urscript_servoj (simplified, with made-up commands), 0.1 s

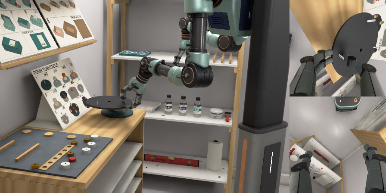R joints 37 -7 72 -6 -109 -88, 594 -181 227, 0 0 -100, 0 100 0, 126, tips 0 -75 146, 12 74 147, -12 74 147. L joints -15 5 109 -9 -65 -154, 447 308 100, 48 20 -85, 79 31 52, 23, tips 0 20 145, 12 -19 146, -12 -19 146. Torso joints 936. Base. Camera -1060 1290 595, 79 -57 -25, -58 -82 3
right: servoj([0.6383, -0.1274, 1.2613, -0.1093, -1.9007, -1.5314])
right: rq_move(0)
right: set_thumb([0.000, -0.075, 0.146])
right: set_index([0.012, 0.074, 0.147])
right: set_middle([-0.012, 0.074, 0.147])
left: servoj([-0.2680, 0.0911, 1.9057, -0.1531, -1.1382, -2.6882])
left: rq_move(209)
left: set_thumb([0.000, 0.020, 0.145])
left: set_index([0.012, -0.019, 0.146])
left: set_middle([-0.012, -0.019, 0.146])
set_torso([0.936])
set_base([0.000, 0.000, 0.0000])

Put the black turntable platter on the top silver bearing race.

right: servoj([0.6368, -0.1267, 1.2638, -0.1080, -1.9017, -1.5318])
left: servoj([-0.2001, -0.0303, 1.8460, -0.2350, -1.1128, -2.7752])
left: rq_move(239)
left: set_thumb([0.000, -0.003, 0.135])
left: set_index([0.012, -0.002, 0.140])
left: set_middle([-0.012, -0.001, 0.139])
set_base([0.000, 0.000, -0.0004])
